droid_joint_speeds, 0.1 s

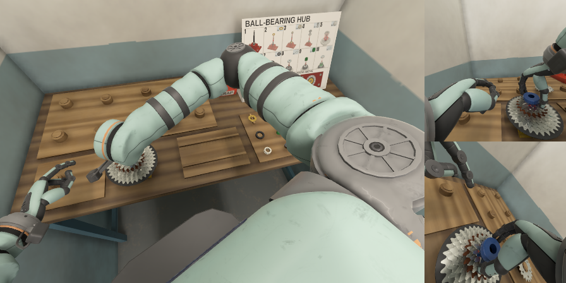R joints 78 33 -83 115 70 -105 133, 427 -6 102, 0 0 -100, 100 4 0, 54, tips 13 6 105, 18 73 106, 3 72 105. L joints 0 23 -13 137 50 -72 66, 388 110 137, 17 -68 -71, -98 -5 -19, 0, tips 28 -65 80, 24 -92 101, 4 -34 54. Torso joints 281. Base. Camera 94 -42 577, 41 -34 -84, -58 -81 5

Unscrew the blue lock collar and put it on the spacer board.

[-0.08, 0.18, 0.04, 0.09, -0.24, 0.47, -0.74, 0.36, 0.001, 0.019, 0.000, -0.010, -0.022, 0.000, 0.000, -0.032, 0.010, 0.00, -0.01, -0.01, 0.00, -0.01, -0.01, 0.00, 1.00, 0.000, 0.000, 0.000, 0.000, 0.000, 0.000, 0.000, 0.000, 0.000, 0.000, 0.000, 0.000, 0.00]
